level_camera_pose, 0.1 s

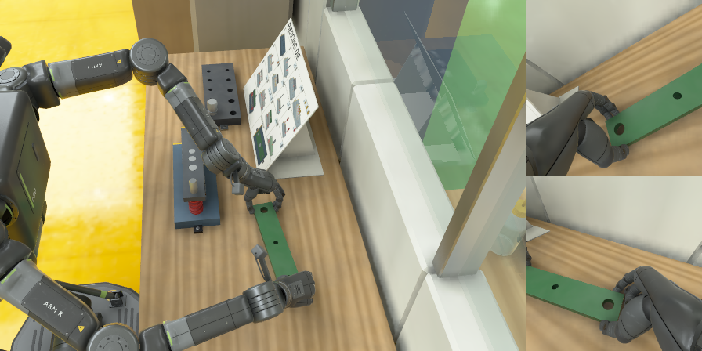R 81 1148 693, -15 84 52, 96 0 27, 31, tips 15 15 124, 15 79 125, 6 44 64, -10 41 57, -21 40 52. L 17 1145 922, 2 99 -10, -96 0 -27, 49, tips 15 -15 124, 24 -79 125, 7 -79 125, -9 -40 59, -21 -40 54. Base. Camera 1163, 1 74 67, 100 -1 0
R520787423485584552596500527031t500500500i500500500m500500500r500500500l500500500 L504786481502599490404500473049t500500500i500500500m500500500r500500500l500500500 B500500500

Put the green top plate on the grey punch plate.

R521787423485584553596500527016t504544484i506455482m500501499r499501499l500501499 L504786481503599490404500473035t504455485i498524495m499523493r500499498l500499499
